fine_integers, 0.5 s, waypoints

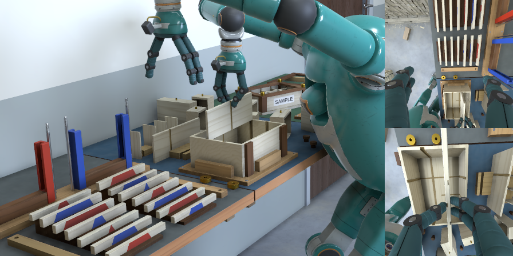R 385 -44 182, 3 -3 -100, 70 -71 4, 2, tips 0 -11 145, 12 8 146, -12 8 146. L 583 247 328, -1 0 -100, 63 -77 -1, 126, tips 0 75 145, 12 -74 147, -12 -74 147. Base. Camera 753 1672 598, -14 -95 -27, -99 16 -5
38509,-4363,18237,28744,11752,286,207,0,-1079,14484,1152,844,14649,-1152,833,14634,58341,24730,32764,-29530,-10540,65,12610,0,7514,14545,1152,-7403,14656,-1151,-7403,14656,0,0,0

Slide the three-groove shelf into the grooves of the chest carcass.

38495,-4419,13324,28734,11748,252,0,0,1721,12784,1151,-1456,13349,-1152,-1467,13434,58343,24713,32781,-29530,-10539,62,12610,0,7514,14544,1152,-7403,14656,-1151,-7403,14656,-8,7,-3
